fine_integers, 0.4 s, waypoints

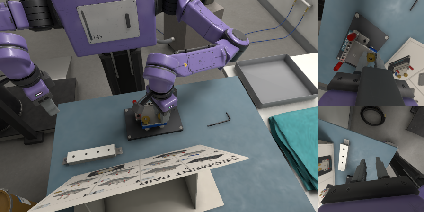R 399 -222 1043, 0 0 -100, -88 -48 0, 30. L 466 112 980, 0 0 -100, 93 37 0, 26. Base. Camera 817 40 1537, -57 10 -81, 21 98 -2
39920,-22245,104268,26956,-16081,35,2967,46603,11238,97980,-17546,-26025,-13,2587,0,0,0

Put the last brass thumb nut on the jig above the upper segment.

39972,-22209,104273,26952,-16078,35,2968,46638,11236,97962,-24757,-19282,8,4086,-1,1,-2
